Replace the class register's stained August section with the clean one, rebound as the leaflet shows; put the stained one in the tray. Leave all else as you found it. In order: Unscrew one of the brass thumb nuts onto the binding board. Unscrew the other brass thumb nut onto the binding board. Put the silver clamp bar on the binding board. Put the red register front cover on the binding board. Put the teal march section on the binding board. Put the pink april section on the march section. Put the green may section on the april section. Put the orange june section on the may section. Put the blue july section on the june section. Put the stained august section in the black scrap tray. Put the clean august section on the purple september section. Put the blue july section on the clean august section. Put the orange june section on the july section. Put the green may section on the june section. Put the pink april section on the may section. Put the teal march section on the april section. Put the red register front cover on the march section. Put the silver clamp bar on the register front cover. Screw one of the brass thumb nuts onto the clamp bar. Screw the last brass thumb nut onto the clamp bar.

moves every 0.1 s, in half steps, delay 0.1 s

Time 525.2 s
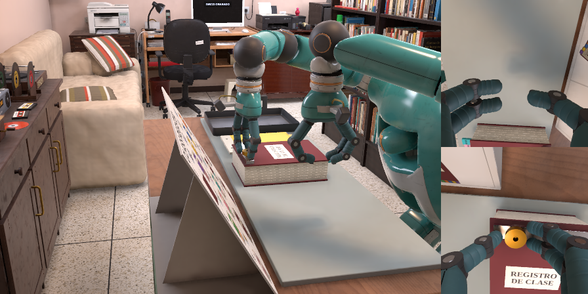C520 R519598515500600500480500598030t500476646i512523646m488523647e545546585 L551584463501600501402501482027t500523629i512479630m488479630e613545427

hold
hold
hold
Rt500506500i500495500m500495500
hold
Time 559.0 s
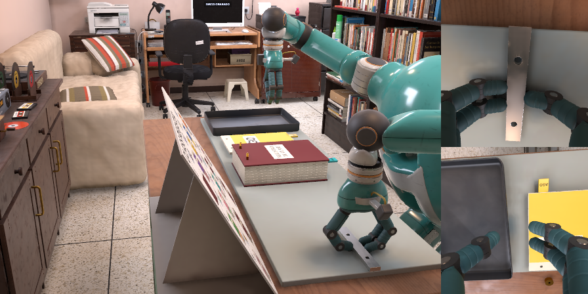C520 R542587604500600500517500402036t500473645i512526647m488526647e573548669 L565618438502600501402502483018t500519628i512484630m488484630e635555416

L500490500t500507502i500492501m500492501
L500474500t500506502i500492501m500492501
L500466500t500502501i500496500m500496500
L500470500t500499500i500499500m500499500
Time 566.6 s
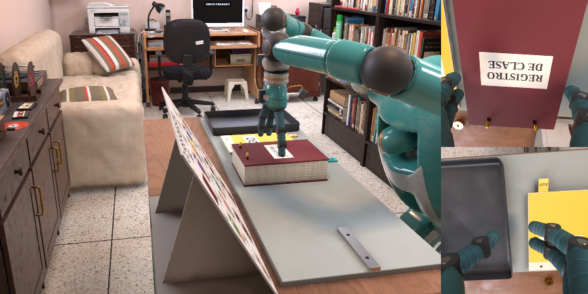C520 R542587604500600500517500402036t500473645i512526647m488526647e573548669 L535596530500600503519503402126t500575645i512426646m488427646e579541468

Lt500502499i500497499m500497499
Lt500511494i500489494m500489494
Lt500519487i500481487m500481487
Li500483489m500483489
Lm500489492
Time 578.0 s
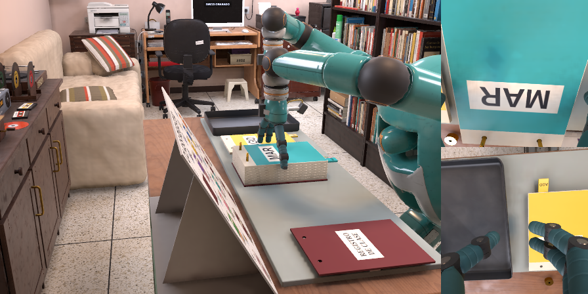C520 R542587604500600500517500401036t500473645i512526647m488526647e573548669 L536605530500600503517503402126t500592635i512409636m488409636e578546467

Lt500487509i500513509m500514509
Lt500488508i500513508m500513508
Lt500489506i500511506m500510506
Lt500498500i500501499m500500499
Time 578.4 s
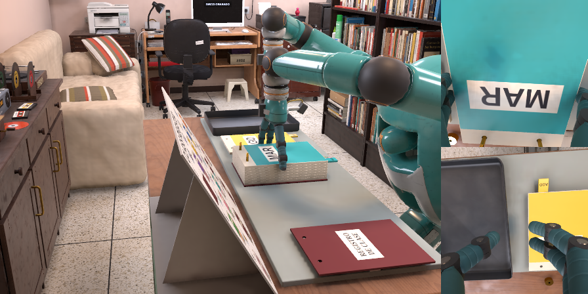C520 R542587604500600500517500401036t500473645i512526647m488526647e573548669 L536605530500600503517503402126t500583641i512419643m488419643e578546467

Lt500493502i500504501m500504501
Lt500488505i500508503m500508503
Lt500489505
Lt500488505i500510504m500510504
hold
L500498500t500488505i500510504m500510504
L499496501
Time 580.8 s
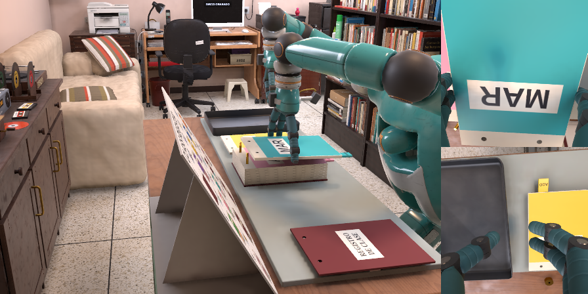C520 R542587604500600500517500402036t500473645i512526647m488526647e573548669 L541595514499600503517503402126t500581642i512420643m488420643e587542453

L534518410
L534526410e559512437
L534530415e560510444
L528540432
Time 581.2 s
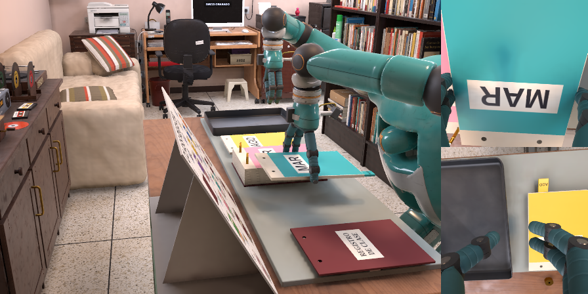C520 R542587604500600500517500402036t500473645i512526647m488526647e573548669 L549599494499600503517503402126t500581642i512420643m488420643e599544437

L520548450
L510552475
L503548492
L500538500
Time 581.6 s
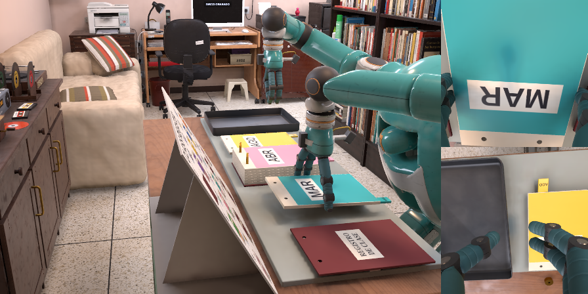C520 R542587604500600500517500401036t500473645i512526647m488526647e573548669 L553610483499600503517503402126t500581642i512420643m488420643e607549429

L500524500
L501510501
hold
hold
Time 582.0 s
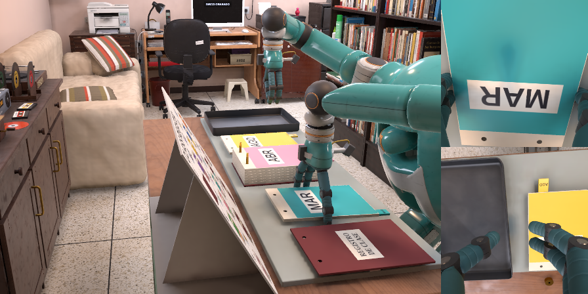C520 R542587604500600500517500401036t500473645i512526647m488526647e573548669 L553615483499600502517503402126t500581642i512420643m488420643e606551429

hold
Lt500494503i500504502m500505502
L500500500t500501500i500500501m500500501
Lt500501499i500499499m500498499
Lt500502498i500498498m500497498
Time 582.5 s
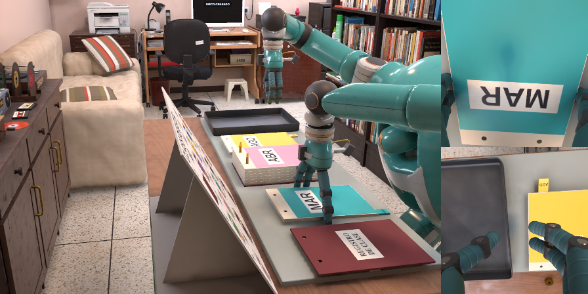C520 R542587604500600500517500402036t500473645i512526647m488526647e573548669 L553615483500600502517502402126t500582641i512419643m488419643e606551429

Lt500504497i500496497m500496497
Lt500509494i500492494m500492494
Lt500507495i500493495
hold
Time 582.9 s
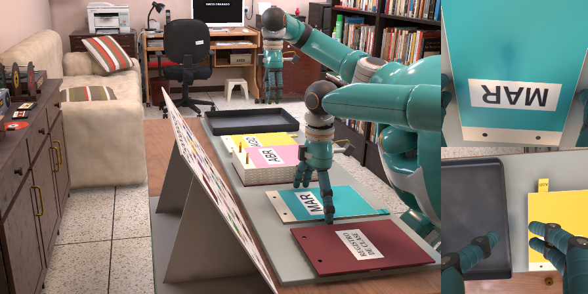C520 R542587604500600500517500402036t500473645i512526647m488526647e573548669 L553615483500600502517502402126t500587638i512415640m488415640e606551429

L500496500i500497498
L500480500m500499499
L500462500
L499444501
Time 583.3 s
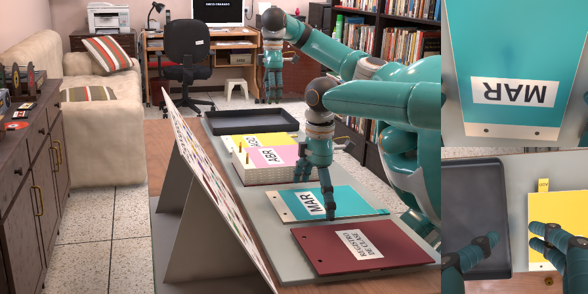C520 R542587604500600500517500402036t500473645i512526647m488526647e573548669 L553612483499600503517503402126t500591635i512410636m488410636e606551429

L497436506
L489448529
L477466555e461476538
L469484576
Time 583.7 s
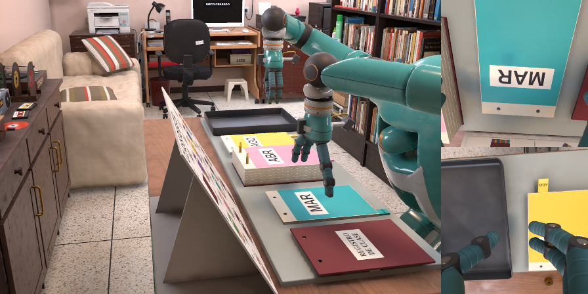C520 R542587604500600500517500402036t500473645i512526647m488526647e573548669 L552601487500600503517503402126t500591635i512410636m488410636e605546431

L467494586
L466500590
L464500589499498501500
L466500587
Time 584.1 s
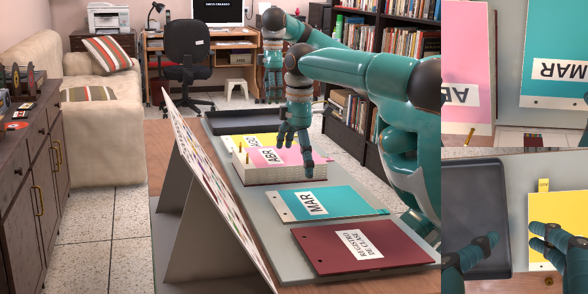C520 R542587604500600500517500401036t500473645i512526647m488526647e573548669 L544599506500600502517502402126t500591635i512410636m488410636e592544444

L467500586
L469502579
L474504569
L482508549
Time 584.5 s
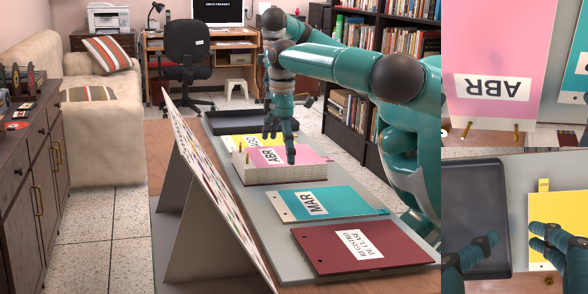C520 R542587604500600500517500401036t500473645i512526647m488526647e573548669 L538599524500600502518502402126t500591635i512410636m488410636e582544461

L489510529499502501500
L494508514
hold
hold
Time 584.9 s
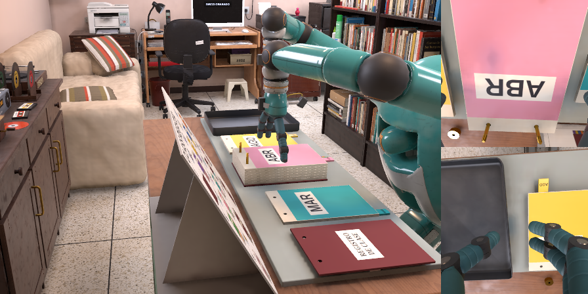C520 R542587604500600500517500402036t500473645i512526647m488526647e573548669 L535601530500600501517501402126t500591635i512410636m488410636e578544468

hold
L501512499
L501522499
L501526499
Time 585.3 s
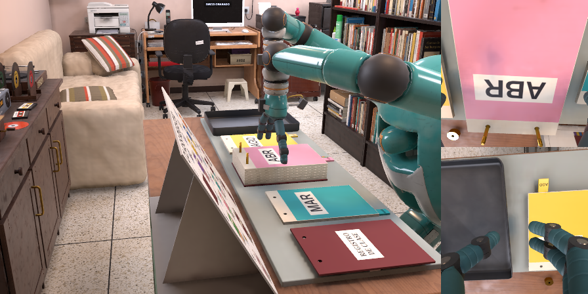C520 R542587604500600500517500402036t500473645i512526647m488526647e573548669 L536603530500600501517501402126t500591635i512410636m488410636e578545468

L500522500
L501514501
hold
hold
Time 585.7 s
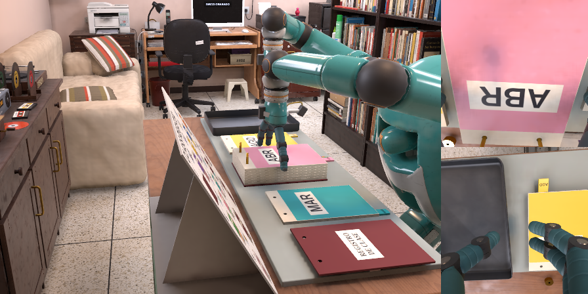C520 R542587604500600500517500401036t500473645i512526647m488526647e573548669 L536607530500600501517501402126t500591635i512410636m488410636e578547468

hold
Lt500493505i500507505m500507505
Lt500490508i500510508m500510508
Lt500490507i500510507m500510507
Lt500489507i500512507m500511507
Lt500498501i500502501m500501501
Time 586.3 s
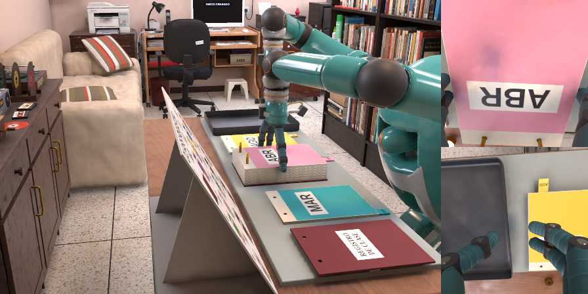C520 R542587604500600500517500402036t500473645i512526647m488526647e573548669 L536607530500600501517501402126t500583641i512418642m488418642e578547468

Lt500494502i500504501m500504501
Lt500488504i500507502m500508502
Lt500487505i500509503m500509503
Lt500487506i500510504m500510504
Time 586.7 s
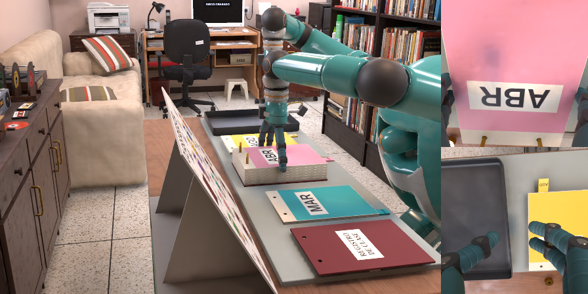C520 R542587604500600500517500402036t500473645i512526647m488526647e573548669 L536607530500600501517501402126t500581642i512420642m488420642e578547468

hold
L500498500
L499496499t500487505m500509504
L499490499
L499478501
L499466501
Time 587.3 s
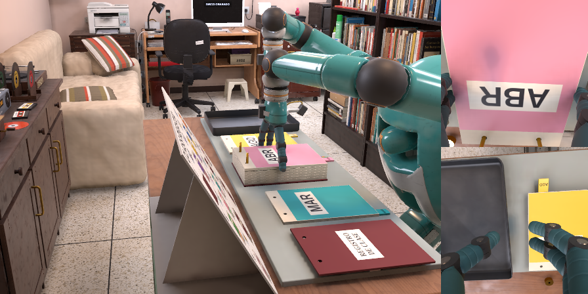C520 R542587604500600500517500402036t500473645i512526647m488526647e573548669 L536606530500600501517501402126t500581642i512420643m488419643e578547468

L500460500
L500460500
L500466500500498500500
L500478500
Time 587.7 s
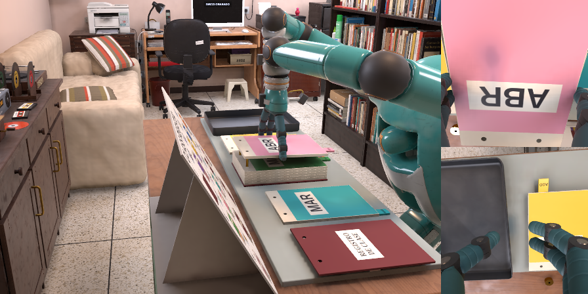C520 R542587604500600500517500402036t500473645i512526647m488526647e573548669 L536598530499600501517501401126t500581642i512420642m488419643e579543468

L500490500
hold
hold
L507498483
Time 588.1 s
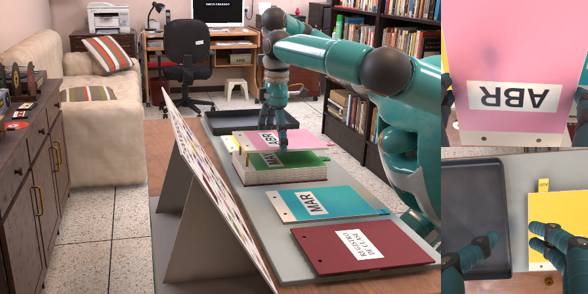C520 R542587604500600500517500402036t500473645i512526647m488526647e573548669 L536595530500600501518501402126t500581642i512420643m488419643e579542469

L515498463e517492466
L523498439e530492444
L531500421501502499500
L536506406
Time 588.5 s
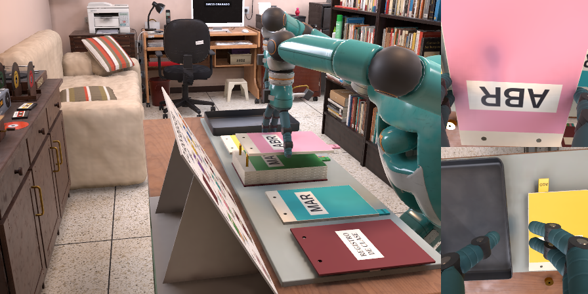C520 R542587604500600500517500402036t500473645i512526647m488526647e573549669 L538595524499600501518501402126t500581642i512420642m488419643e583541461

L538512401
L538522401
L538530404
L536538408
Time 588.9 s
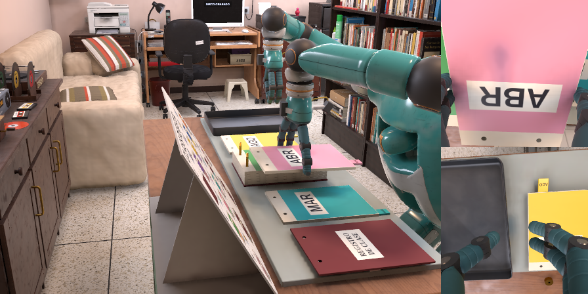C520 R542587604500600500517500402036t500473645i512526647m488526647e573549669 L546598501499600502517502401126t500581642i512420642m488419643e594543443

L531544418
L523550445
L511552474e516516482
L503542492t500489504i500511504m500511504e503508494
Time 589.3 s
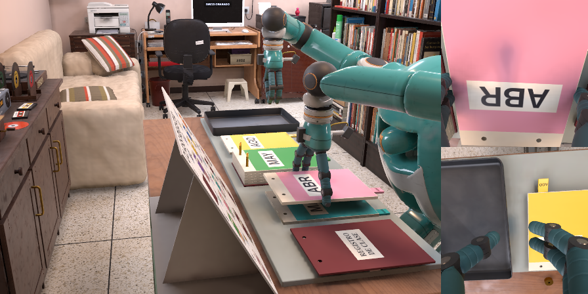C520 R542587604500600500517500402036t500473645i512526647m488526647e573549669 L553608484499600502517502402126t500581642i512420643m488419643e606549430

L500528497
L500514500
hold
Lt500487505i500509504m500508503
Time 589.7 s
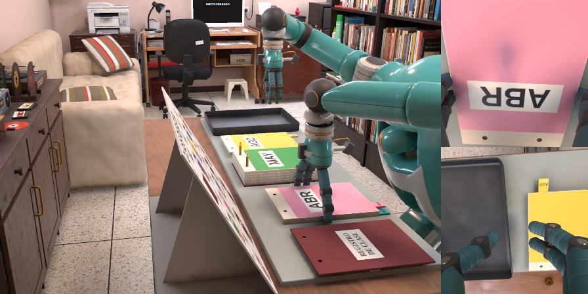C520 R542587604500600500517500401036t500473645i512526647m488526647e573548669 L553615483500600501517501402126t500582641i512421643m488420643e606550430

hold
Lt500491504i500507503m500506503
Lt500497501i500503501m500503501
L500498500t500501500i500500499m500500499
Lt500503499i500498499m500498499
Lt500503498i500497498m500497498
Lt500504497i500496497m500496497
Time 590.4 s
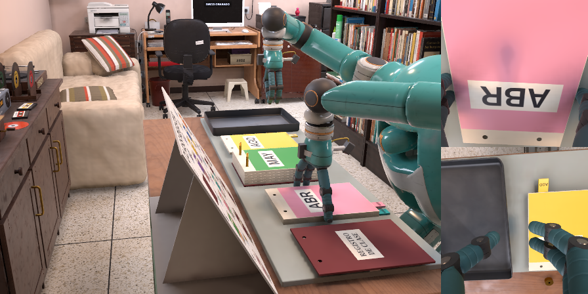C520 R542587604500600500517500402036t500473645i512526647m488526647e573548669 L553614483500600501517501402126t500584640i512418642m488418642e606550430

Lt500507494i500493495m500493495
Lm500493496
Lt500504497i500495497m500495497
L500498500
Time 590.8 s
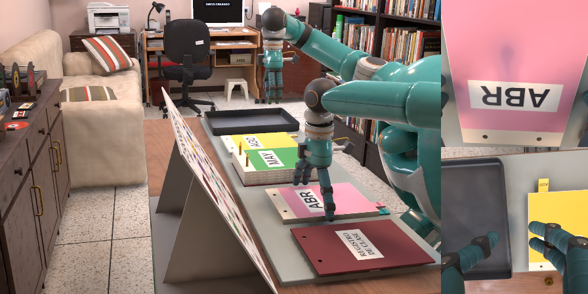C520 R542587604500600500517500402036t500473645i512526647m488526647e573548669 L553614483500600501517501402126t500591635i512412637m488411637e606550430

L500486500i500498499
L500470500
L500456500
L498450504m500499500
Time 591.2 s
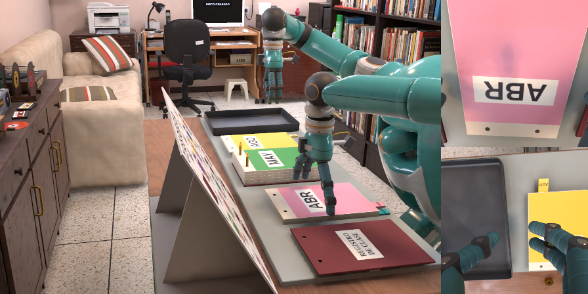C520 R542587604500600500517500402036t500473645i512526647m488526647e573548669 L553610483500600501517501402126t500592634i512410636m488410636e606549430

L489456529
L477470558
L470484578
L467494586
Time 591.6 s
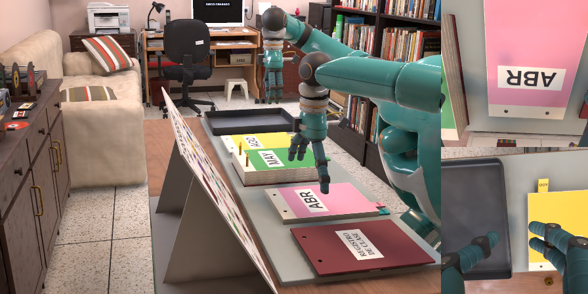C520 R542587604500600500517500401036t500473645i512526647m488526647e573548669 L551602489500600501517501402126t500592634i512410636m488409636e602546434

L466498587e441488566
L466500590
L466500590
L467500586
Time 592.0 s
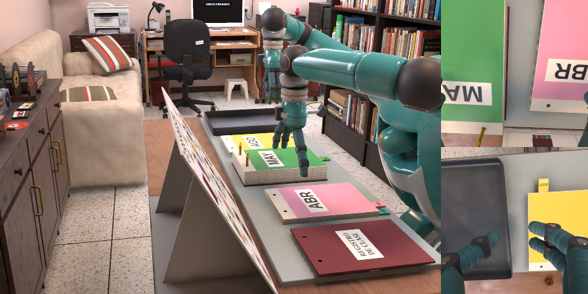C520 R542587604500600500517500402036t500473645i512526647m488526647e573549669 L543601511500600501517501401126t500592634i512410636m488409636e589544449

L470502578
L475504568
L480508550
L488510532
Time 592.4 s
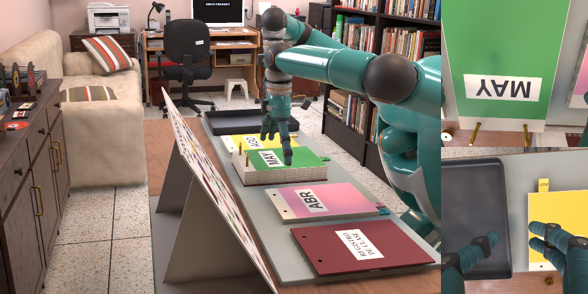C520 R542587604500600500517500401036t500473645i512526647m488526647e573548669 L537602527501600501517501402126t500592634i512410636m488409636e580544464

L494508514
hold
hold
L501500499
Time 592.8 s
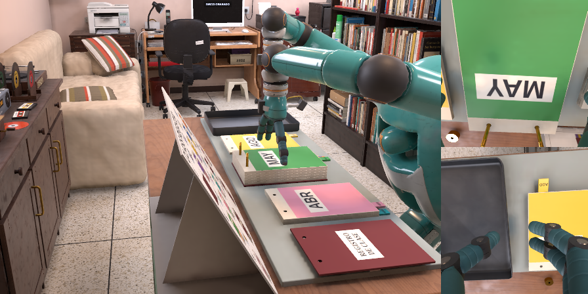C520 R542587604500600500517500402036t500473645i512526647m488526647e573548669 L536603530500600501517501402126t500592634i512410636m488409636e578545468

L500502500
L500512500
L501522499
L501524499
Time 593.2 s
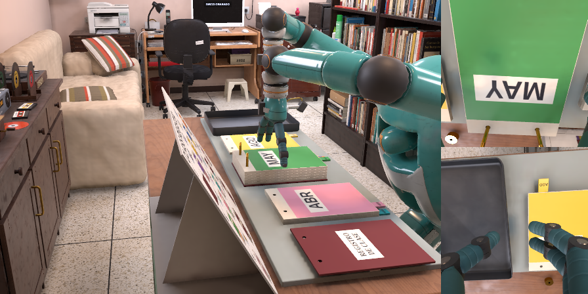C520 R542587604500600500517500402036t500473645i512526647m488526647e573548669 L536605530500600501517501402126t500592634i512410636m488409636e578546468

L501522499
L500514500
hold
L500500500
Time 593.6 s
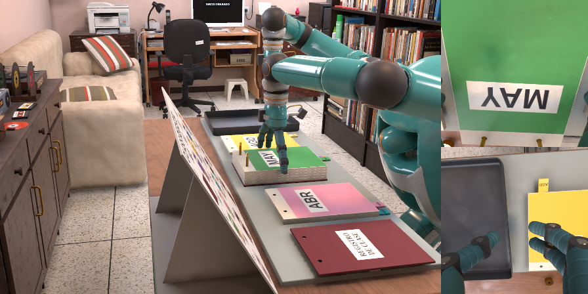C520 R542587604500600500517500401036t500473645i512526647m488526647e573548669 L536608530500600501517501402126t500592634i512410636m488409636e577548467

hold
Lt500497503i500504503m500506504
Lt500489508i500511508m500514509
Lt500488508i500511508m500514509
Lt500486508i500512508m500512507
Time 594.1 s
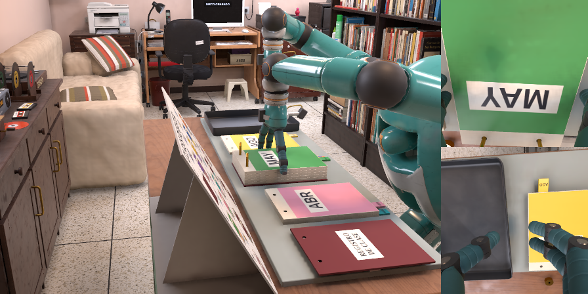C520 R542587604500600500517500401036t500473645i512526647m488526647e573548669 L536608530500600502517501402126t500586639i512416641m488417642e577548467

Lt500499500i500501500m500501500
Lt500495502i500503500m500505501
Lt500490504i500507502m500509503
Lt500488505i500508503m500511504
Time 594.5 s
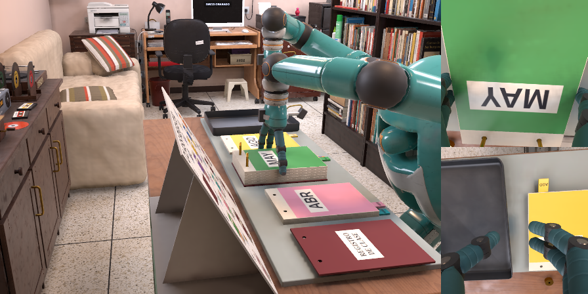C520 R542587604500600500517500402036t500473645i512526647m488526647e573548669 L536608530500600502517501402126t500582641i512419642m488420643e577548467

Lt500487505i500509504m500511505
Lm500512505
hold
L500498500
L499492501
L499480501
L500468500
L500458500
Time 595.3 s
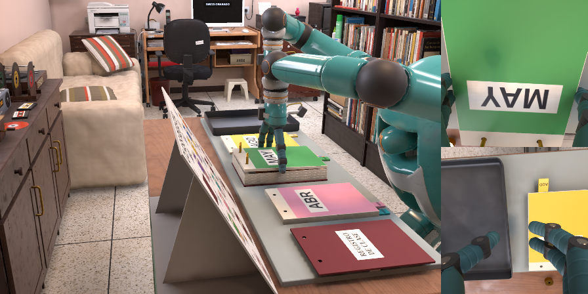C520 R542587604500600500517500402036t500473645i512526647m488526647e573549669 L536607530500600502517501402126t500581642i512420643m488420643e578547468

L500454500
L500458500
L500468500
L500480500
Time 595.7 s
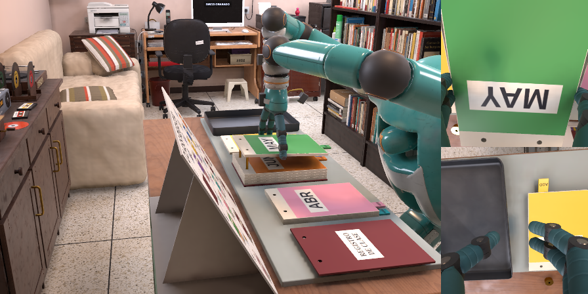C520 R542587604500600500517500402036t500473645i512526647m488526647e573548669 L536597530500600502517502401126t500581642i512420643m488420643e579543468

hold
hold
hold
L507500483
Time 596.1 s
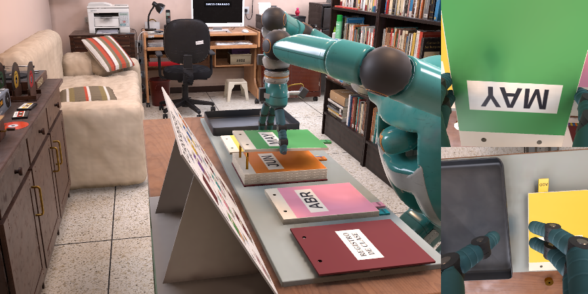C520 R542587604500600500517500402036t500473645i512526647m488526647e573548669 L536595530500600502517502401126t500581642i512420643m488420643e579542469

L513498464
L522498440
L528500424
L533506411
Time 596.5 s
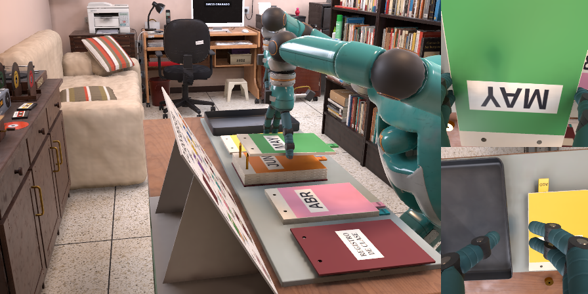C520 R542587604500600500517500402036t500473645i512526647m488526647e573548669 L539595520500600502517502402126t500581642i512420643m488420643e582542461

L536512406
L538522404
L537530407e560510430
L534536410
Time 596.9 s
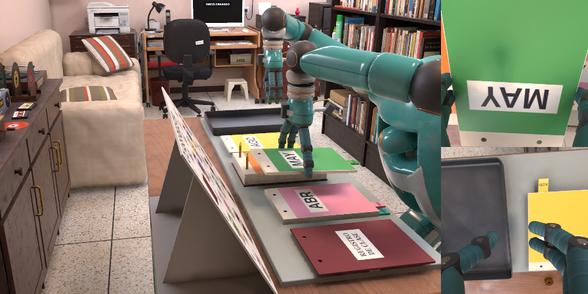C520 R542587604500600500517500402036t500473645i512526647m488526647e573548669 L547599499499600502517502402126t500581642i512420643m488420643e593544443

L533540417
L525544438
L515544463
L507536483
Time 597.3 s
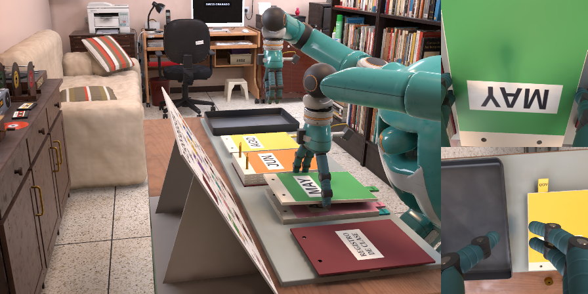C520 R542587604500600500517500401036t500473645i512526647m488526647e573549669 L553608484499600502517502402126t500581642i512420643m488420643e605548431

L502526496t500489505m500513505
L500514500
hold
hold
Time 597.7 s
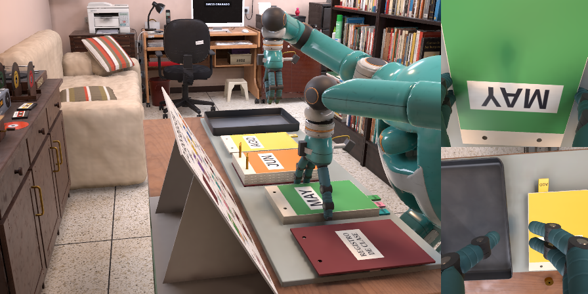C520 R542587604500600500517500402036t500473645i512526647m488526647e573549669 L553613482500600501517501402126t500583641i512418642m488419643e606550429

Lt500494503i500504502m500506503
L500500500t500499500i500499500m500499500
Lt500501499i500498499m500498499
Lt500503498i500498498m500498498
Lt500504497i500497497m500497497
Lt500508494i500492494m500492494
Lt500507495
hold
